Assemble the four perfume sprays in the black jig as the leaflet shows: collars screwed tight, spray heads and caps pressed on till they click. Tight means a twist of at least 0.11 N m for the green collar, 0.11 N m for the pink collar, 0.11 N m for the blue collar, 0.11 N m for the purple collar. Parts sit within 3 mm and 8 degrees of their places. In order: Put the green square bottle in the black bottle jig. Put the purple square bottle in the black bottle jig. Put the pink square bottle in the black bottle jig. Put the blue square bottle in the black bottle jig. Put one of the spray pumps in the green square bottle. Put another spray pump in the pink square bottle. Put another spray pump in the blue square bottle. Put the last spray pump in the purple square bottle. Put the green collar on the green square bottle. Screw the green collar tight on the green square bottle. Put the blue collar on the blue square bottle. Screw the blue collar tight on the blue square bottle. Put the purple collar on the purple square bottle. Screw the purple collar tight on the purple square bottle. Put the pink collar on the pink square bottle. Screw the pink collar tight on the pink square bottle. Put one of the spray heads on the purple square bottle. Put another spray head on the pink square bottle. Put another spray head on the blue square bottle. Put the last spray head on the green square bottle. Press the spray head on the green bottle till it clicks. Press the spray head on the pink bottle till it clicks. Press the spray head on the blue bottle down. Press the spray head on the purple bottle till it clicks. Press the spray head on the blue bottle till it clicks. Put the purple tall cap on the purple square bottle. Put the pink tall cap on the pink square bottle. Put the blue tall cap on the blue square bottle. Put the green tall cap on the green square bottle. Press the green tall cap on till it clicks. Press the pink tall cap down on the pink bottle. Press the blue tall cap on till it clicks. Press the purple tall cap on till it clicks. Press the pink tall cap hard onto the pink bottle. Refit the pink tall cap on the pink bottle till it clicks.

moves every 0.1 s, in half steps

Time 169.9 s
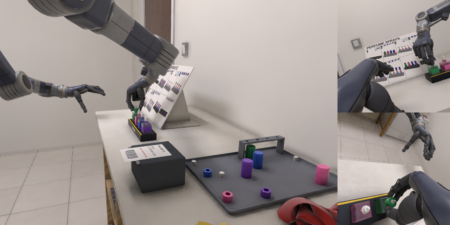C514 R463560497500600500406500535016t515531624i524562625m506562625r490540566l479539560e491503415 L408559523573566484433566467096t515512623i521394624m504394625r487393622l472396602e360530452

Rt504532486i498485494m500484492r500500497
Rt503529487r500500497l501500497
R499498497500502500500t503528488r500500497
R499500497500520500500t503526489i497487495m498485493r500500497l501500497
R500500496500542500500t502523491i497488496m498487494r500500497
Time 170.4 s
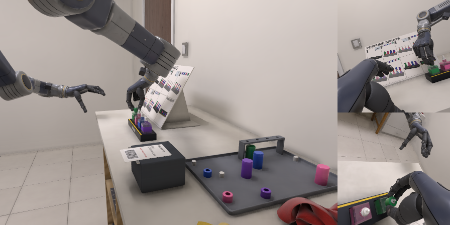C514 R463560497501600500411501545013t515533623i524561625m506561625r490540561l479539555e492504413 L408559524573566484433566467096t515512623i521394624m504394625r487393622l472396602e360530452

R501500494500566500500t503520493i498490497m499488495r500500497l500500498
R498500495500582500500t503518493i499491497m500489495r500500497l500500498
R496500495502588501500t502517494m500490496l500500498e513540450
R495500497502588501500t502515495i498492497r500501498l500501498e480562460
R496500498500590500500i498493498e460566477
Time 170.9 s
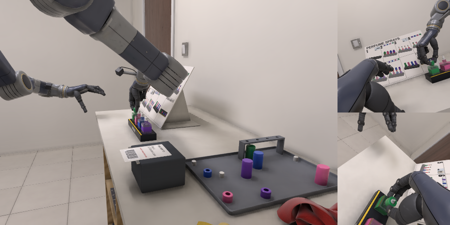C514 R462560497500600500467500594013t515533623i524561625m506561625r490541558l479540552e496516399 L408559523573566484433566468096t515512623i521394624m504394625r487393622l472396602e360530452

R498500499500594500500m499491497l500501499
R498500499500596500500m499491496r499501499l500501499
R498500499500600500500
R500500500498604499500
R500500500498608499500t503517495i499491497m500491496r500502499e440486566
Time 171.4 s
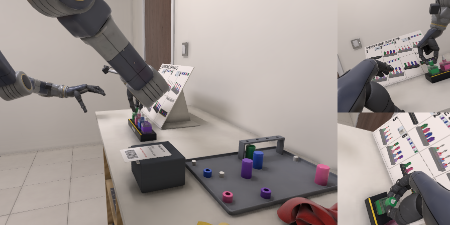C514 R462560497499600500555500583013t515532623i524561625m505561625r490542556l478541551e484524403 L408559523573566484433566468096t515512623i521394624m504394625r487393622l472396602e360531452

R498500499499610497500
R500500500499610497500
R501502498498608499500
R499500497498590499500t503516495i498493498e429450566
R500500496498568499500
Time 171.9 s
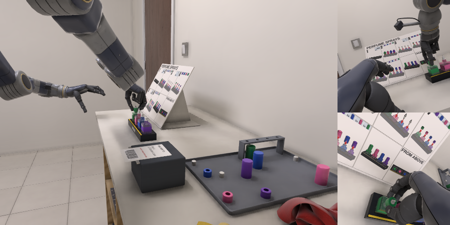C514 R462560498500600501600500506013t515532624i524561625m506560625r490543556l478541551e465515421 L407559523573566484433566467096t515512623i521394624m504394625r487393622l472396602e360530452

R502500496498540499500t502515495m500492497
hold
R500500496
Rt502514495m500493497
Ri499493497
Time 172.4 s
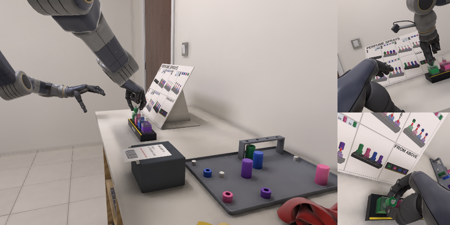C514 R462560498501600500600499495013t515532624i524561625m506561625r490543556l478541551e461512424 L408559523573566484433566468096t515512623i521394624m504394625r487393622l472396602e360530452

Rt502512497i499494498m500494498
Rt501505499i500498499m500497499
Rt500499500i500501500m500501500
Rt500499500i500502500m500502500
Rt500497500i500503500m500503500
Rt500497500i500504500m500504500
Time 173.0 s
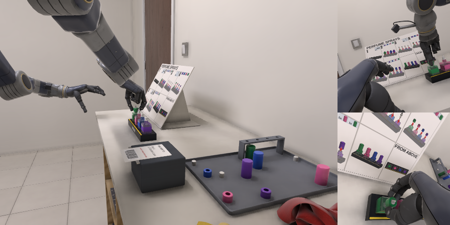C514 R462561498501600500600499495019t515529624i524564625m506563625r490543556l478541551e461512424 L408559523573566484433566467096t515512623i521394624m504394625r487393622l472396602e360530452

Rt500495500i500505500m500506500r500498504l500500502
Rt500497500m500504500r500499503l500499503
Rr500498507l501498506
R502498496500482500500r500500504
R500498496500460500500r500500504l500500503
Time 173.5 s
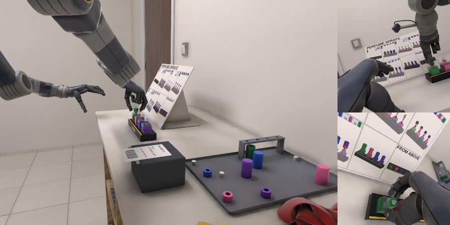C514 R462561498501600500600499504027t515526624i524568625m506568625r490541563l479539557e462513424 L407559524573566484433566467096t515512623i521394624m504394625r487393622l472396602e360530452

R500498496500432500500r500500502l500500502
R502498496500406500500r500500502l500500502e573542439
R500500496500394500500
R500500496499392502500r500499501e571528429
R500498496499392502500r500499501
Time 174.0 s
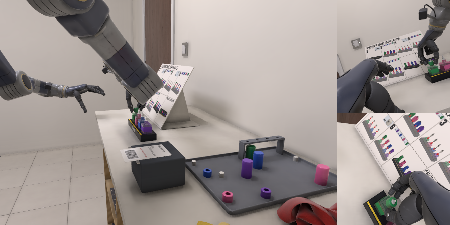C514 R462561497500600499559500581028t514525624i524568625m506568625r490541565l478539559e479523407 L408559523573566484433566468096t515512623i521394624m504394625r487393622l472396602e360530452

R500498496502394501500e559504443
R499498497502398501500
R504498497502402501500
R504498497500406500500
R504498500499410502500
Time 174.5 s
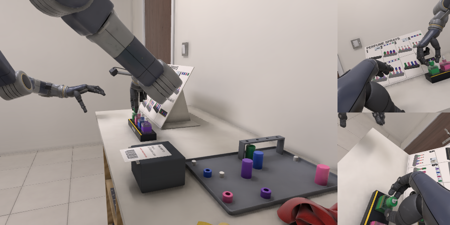C514 R462561497502600500470501595028t515525624i524568625m506568625r490540566l479539559e492520398 L408559523573566484433566468096t515512623i521394624m504394625r487393622l472396602e360530452

R503498499499410502500
R503498499499408502500e504454548
R502498501499408502500
R502496501501420503500
R498496499501436503500t501502500i500499500m501498500
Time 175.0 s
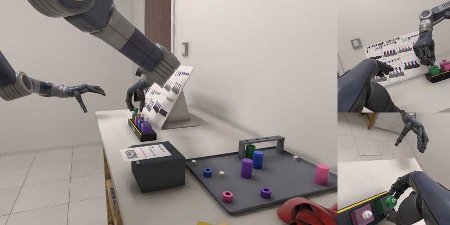C514 R463561497500600500411500546027t515525624i524568625m506568625r490540566l479539559e491509410 L408559524573566484433566467096t515512623i521394624m504394625r487393622l472396602e360531452

R499496497502462501500t501504500i500497500m501495500
hold
R500498496500498500500t500503500i500497500m500495500
Rt500503500i500497500
Rt500503500i500497500
Rt500498501i500497501m499500500
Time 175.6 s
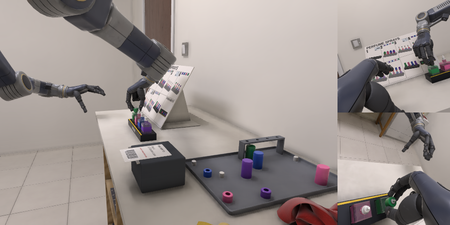C514 R463560497500600500406500535018t515530624i524563625m507563626r490540566l479539559e488506415 L408559523573566484433566468096t515512623i521394624m504394625r487393622l472396602e360531452

Rt500509497i499497499m499494497
Rt502523492i498491497m499488495r500500497l500500498
R501500498501518498500t502524491i498491496m500488495l501500497
R499500497501542498500t502521492i499490496r500500497
R498500495500566500500t502519493r500500497l501501498e530532448
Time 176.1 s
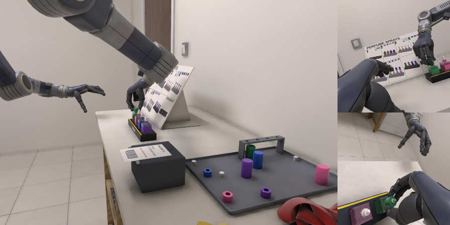C514 R463561498501600500413501549013t515533623i524562625m506561625r490540563l479539557e491509411 L408559524573566484433566467096t515512623i521394624m504394625r487393622l472396602e360531452

R497500494500586500500i498490497l501500498e516548440
R496498495502594501500t502520493r500500497l500500498e481572445
R496498498502596501500t502522492i498490497m499488495l500500498e458574460
R498500499500596500500t502523491i498488496m499487494r500501497l500500498
R498500499500596500500t502522492i498489496m499488495l500501498
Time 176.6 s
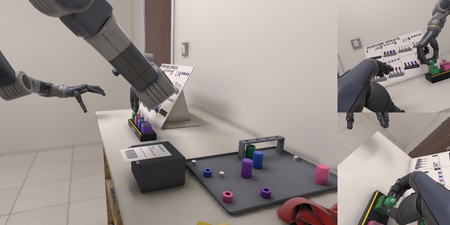C514 R462561497500600500470500595013t515533624i524562625m506561625r490540559l479540554e487525398 L408559523573566484433566468096t515512623i521394624m504394625r487393622l472396602e360530452

R498500499500598500500t502520492r500501498l500501498
R498500499500604500500t502519494i498491497m500489496
R498500499498608499500m500490496r499501499l500501499
R498500499498608499500t502518494e445480566
R497500501499608497500t502517494i499492497m500491496r499501499
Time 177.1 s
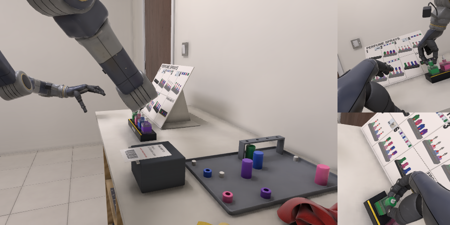C514 R462561497499600500561500580013t515532624i523562625m505560625r490542557l478541551e475527406 L408559523573566484433566468096t515512623i521394624m504394625r487393622l472396602e360530452

R500500500499610497500t502516495i499493498r500501499
R500500500498604499500t502515495m501492497
R499500497498584499500
R500502496498560499500
R500502496498532499500t502515495
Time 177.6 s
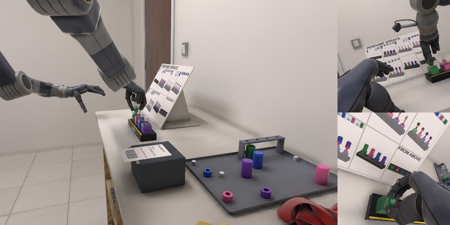C514 R462561498500600501600500499014t515532624i524562625m506560625r490543556l478542551e458515423 L407559523573566484433566467096t515512623i521394624m504394625r487393622l472396602e360530452

hold
hold
Rt502514496i499494498m499493497
Rt501507498i500497499m500497498
Rt500499500i500501500m501500500
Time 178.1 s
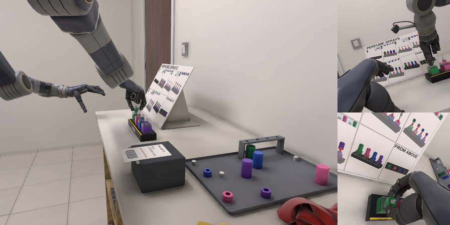C514 R462561498501600500600499494014t515532624i524562625m506560625r490543556l478542551e457514424 L408559523573566484433566468096t515512623i521394624m504394625r487393622l472396602e360530452

Rt500498500i500502500m501502500
Rt500498500i500503500m500503500
Rt500497500i500504500m500504500
Rt500496500m500506500r500499502l500499502
Ri500503500r500499504l501498503
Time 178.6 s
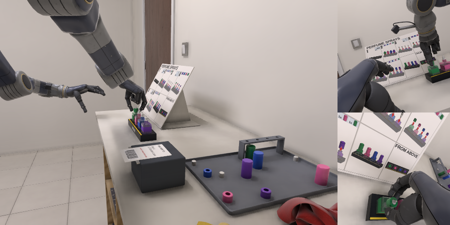C514 R462561498501600500600499494024t515527624i524566625m507566625r490542556l478541552e457514424 L408559524573566484433566467096t515512623i521394624m504394625r487393622l472396602e360530452

Rr500497505l501498505
R500498496502486501500m499501500r500499506l500499503
R500498496502464501500e532524478
R502498496500436500500r500501503l500500502
R502498496500410500500r500500502
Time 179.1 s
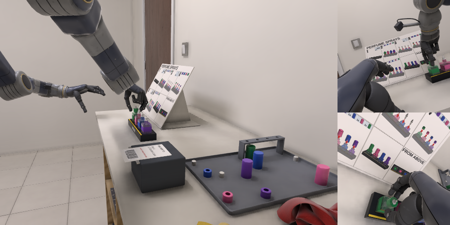C514 R462561498500600500599500513028t515525624i524568625m506568625r490540564l478539556e463519418 L407559524573566484433566467096t515512623i521394624m504394625r487393622l472396602e360530452

R501498494500396500500r500500502e569544430
R498498495500394500500l500500502
R498498495500392500500
R500498496500392500500l501500501e554514445
R502498496500396500500l501500501
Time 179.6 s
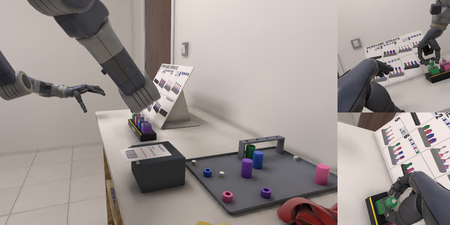C514 R462561497501600500545500589028t515525624i524568625m506568625r490541566l478539559e480528400 L408559523573566484433566468096t515512623i521394624m504394625r487393622l472396602e360530452

R503498499502400501500
R504498500501402503500
R505498498499404502500
R504498497500406500500
R503500499499404502500
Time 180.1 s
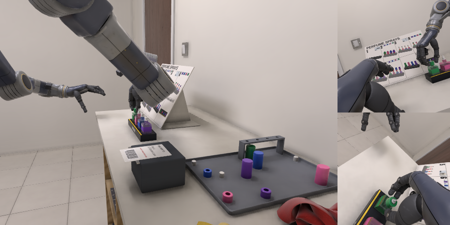C514 R462561497501600500447501585028t515525624i524568625m506568625r490541566l479539560e489522400 L408559523573566484433566468096t515512623i521394624m504394625r487393622l472396602e360530452

R502498501499404502500
R500496500499418502500
R498496499502438501500t500503500i500498500m500497500
R499496497502464501500t500504500i500496500m500496500
Rt500504500m500496500
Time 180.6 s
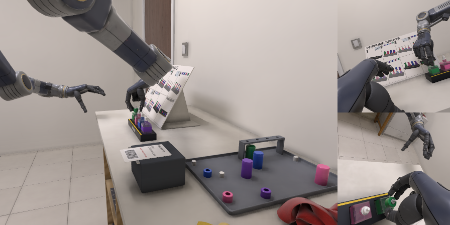C514 R462561498500600500407500536023t515528624i524566625m506566625r490541566l479539560e486510414 L408559524573566484433566467096t515512623i521394624m504394625r487393622l472396602e360531452

Rt500504500i500496500m500496500
Rt500503500i500496500m500496500
Rt500503500
Rt501513496i499495498m500494497r500500499l500500499
Rt503528489i498488496m500488494r500500497l500500497
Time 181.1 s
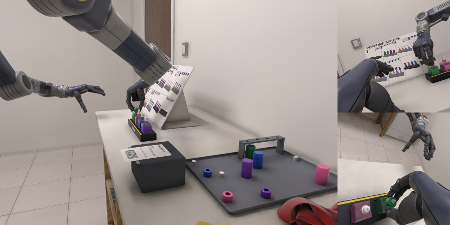C514 R463561497500600500406500535015t515531624i524562625m506562625r490541566l479539560e486509415 L408559523573566484433566468096t515512623i521394624m504394625r487393622l472396602e360531452

Rt504533485i497485494m499485492
Rt503529487i497486495m499486494r500500497l501500497
R499498497500502500500t503528488r500500497l501501498
R499498497500520500500t503525489i498486495l501501498
R499500497500544500500t503523491i499487496m500487495r500500497l500500498e520528463
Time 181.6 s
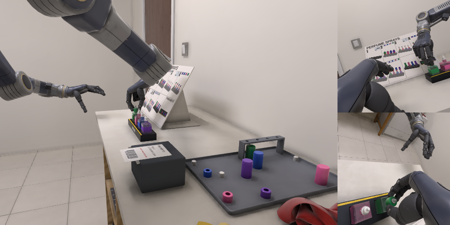C514 R462561498500600500409500541012t515534623i523562625m505561625r490540561l479540555e486511413 L408559523573566484433566467096t515512623i521394624m504394625r487393622l472396602e360531452

R500500496500570500500t502520492i499489496m500489495l500500498
R496500495500590500500t502517494i498491497m501491496r500501497l500500498e495568436
R497500496502600501500t501515495i498492497m501492496l500501498e466576444
R498500499502600501500t501514495i499493498m500493497r500501498
R498500499500598500500i499494498l500501499
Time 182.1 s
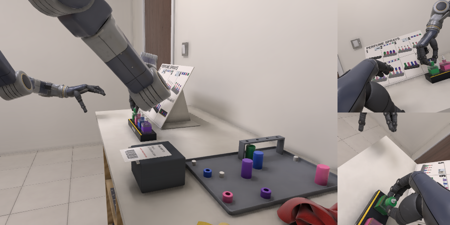C514 R462561497500600500466500594013t514533624i524561625m506562625r490541558l479541552e484527398 L408559523573566484433566468096t515512623i521394624m504394625r487393622l472396602e360530452

R496500498500598500500t502515495r499501499l500501499
R498500499498600499500t503518494i498492497m500490496r499501499
R498500499498604499500t503521493i498490497
R498500499499608497500m500489496r500501499
R498500499499610497500
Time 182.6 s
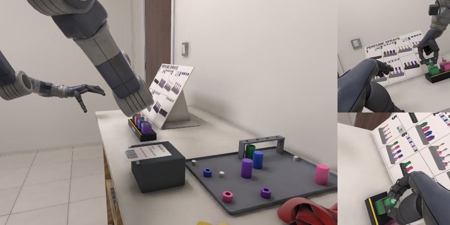C514 R462561497499600500557500582013t514533624i524561625m506561625r490542556l478542551e472530403 L408559523573566484433566468096t515512623i521394624m504394625r487393622l472396602e360530452

R500500500499610497500t503520493i498491497m499490496
R500502500498610499500t503518494i499492497m499491496e441446582
R500500500498598499500t503517494i499493497
R501500498498578499500t503516495i499493498m500492497
R500500496498552499500
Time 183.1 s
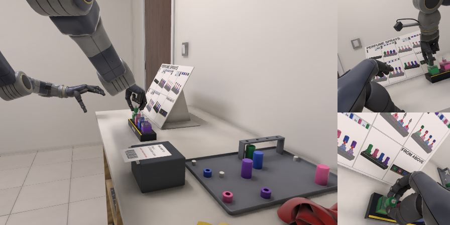C514 R462561498500600501600500505013t514533624i524561625m506561625r490543556l478542551e458518421 L407559523573566484433566467096t515512623i521394624m504394625r487393622l472396602e360531452

Rt503517494
R500502496500506500500t503516495
hold
hold
Rt501508498i499496499m500496499
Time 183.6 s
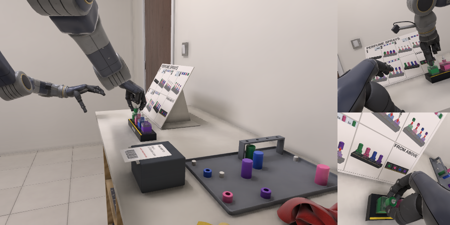C514 R462561498501600501600499494013t515533624i524561625m506561625r490543556l478542551e455515423 L408559523573566484433566468096t515512623i521394624m504394625r487393622l472396602e360531452

Rt500501500i500499500m500499500
R501500498t500499500i500501500m500501500
Rt500498500i500503500m500503500
Rt500497500i500504500m500504500
Rt500496500i500505500m500505500r500499502l500499501
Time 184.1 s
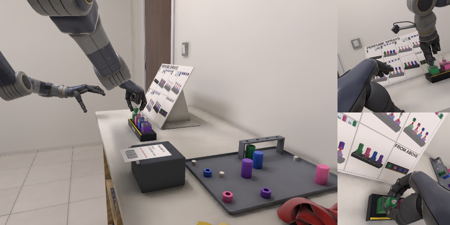C514 R462561498501600501600499494020t514529624i524564625m506564625r490543556l478542551e455515423 L408559524573566484433566467096t515512623i521394624m504394625r487393622l472396602e360531452

Rt501496500i500504500m500504500r500500504l501498503
Rr500499504l501497504
Rr500498506l501499505
hold
R501498498500490500500r500499505l500500503
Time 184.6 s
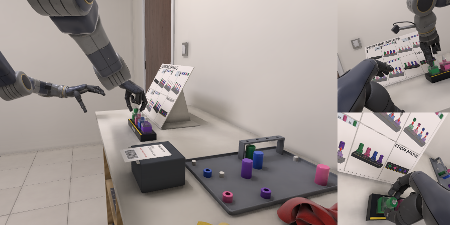C514 R462561498501600501600499494027t515526624i524568625m506568625r490540563l479539557e455515423 L407559523573566484433566468096t515512623i521394624m504394625r487393622l472396602e360531452

R500498496500468500500r500500502
R501500494500442500500r500500502l500500502
R501500494500416500500
R502498496500398500500e563548432
R500498496500392500500
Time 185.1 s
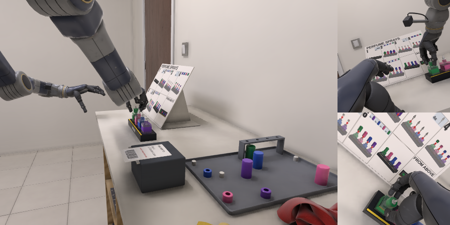C514 R462561498500600500585499553027t515525624i524568625m506568625r490540566l479539559e467526410 L408559523573566484433566468096t515512623i521394624m504394625r487393622l472396602e360531452

R500498496500392500500
R500498496500392500500
R502498496500394500500e548502460
R502500496499396502500
R504500497499398502500
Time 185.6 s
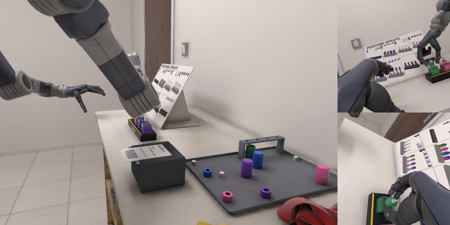C514 R462561497501600499501501600027t515525624i524568625m506568625r490540566l479539559e480530397 L408559523573566484433566468096t515512623i521394624m504394625r487393622l472396602e360530452

R503498499501400503500
R503498499501400503500
R503498499499400502500
R503498499499402502500
R502496501499418502500
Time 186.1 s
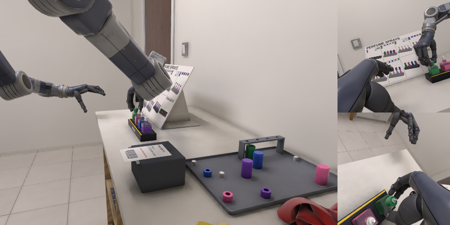C514 R463561497501600500420501560027t515525624i524568625m506568625r490540566l479539559e486518407 L408559523573566484433566468096t515512623i521394624m504394625r487393622l472396602e360530452

R498496499501438503500t500504500i500496500m500496500
R499496497502466501500t500505500m500495500
Ri500495500
R500498496t500504500i500496500m500496500
Rt500503499i499498499m500498499
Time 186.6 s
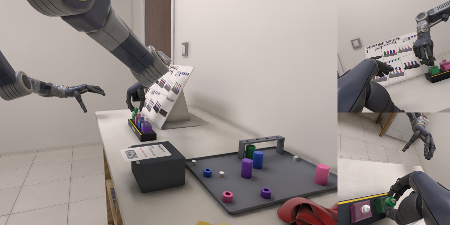C514 R463561497500600501406500535018t515530624i524563625m506563625r490540566l479539559e484511415 L408559523573566484433566468096t515512623i521394624m504394625r487393622l472396602e360530452

Rt501517495i498492498m500493497r500500498l500500498
Rt503525490i498488496m500489495r500500497l501500497
Rt503523491r500500497
R499498497500504500500i498487495m499488495r500500497l501501497
R499498497500522500500t502521492r500500497
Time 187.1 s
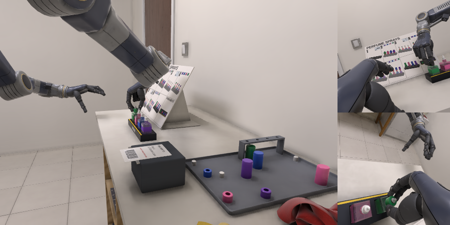C514 R463561498500600500407500536013t516534623i524562625m506561625r490540563l479540556e484511415 L408559523573566484433566467096t515512623i521394624m504394625r487393622l472396602e360530452

R500500496500546500500t502519493i498488496m500489496r500500497l500500498
R500500496500572500500t502519493m500491496r500500497l500500498e516550443
R498500495500592500500t502518494i498490497m500492497l500500498
R497500496500600500500m500491496r500501497l500501498
R496500498502600501500m500491496l500501498
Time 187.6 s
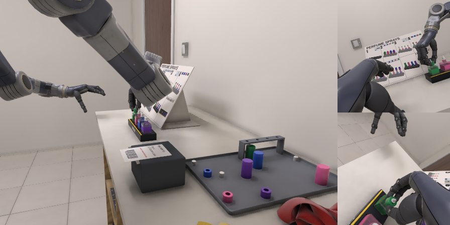C514 R463561497500600500451500587013t514533624i524562625m506561625r490540558l479540553e486524400 L408559523573566484433566468096t515512623i521394624m504394625r487393622l472396602e360531452

R496500498502598501500t503517494i498491497
R496500498500598500500t503516495m499492497r500501499l500501499
R498500499498600499500i499493498
R498500499498604499500m500493497r499501499
R497500501500608500500r499501499e453484554
